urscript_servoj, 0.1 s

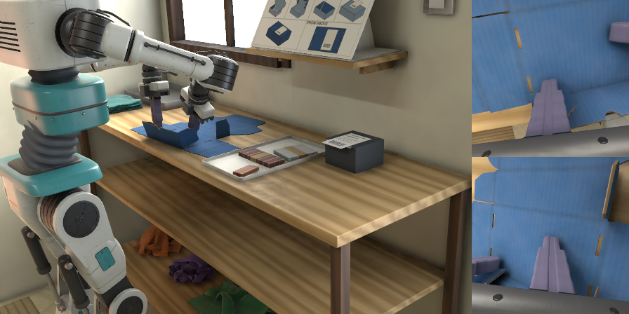R joints 64 28 -89 92 73 -49 66, 480 20 817, 15 50 -85, -2 -86 -51, 0. L joints 50 35 -62 99 68 -92 53, 422 134 824, -8 -15 -99, -3 -99 15, 0. Torso joints 391. Base. Camera -541 -1432 1350, 60 73 -33, 75 -65 -6
servoj([1.1250, 0.4879, -1.5447, 1.5973, 1.2765, -0.8610, 1.1503]) # right
rq_move(255) # right
servoj([0.8732, 0.6177, -1.0864, 1.7361, 1.1872, -1.6090, 0.9216]) # left
rq_move(255) # left
set_torso([0.391])
set_base([0.000, 0.000, 0.0000])

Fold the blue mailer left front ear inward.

servoj([1.1010, 0.4622, -1.5636, 1.5512, 1.2469, -0.8390, 1.1479]) # right
servoj([0.8713, 0.6097, -1.0869, 1.7344, 1.1889, -1.6106, 0.9306]) # left
rq_move(254) # left
set_torso([0.390])
set_base([0.000, 0.000, -0.0004])
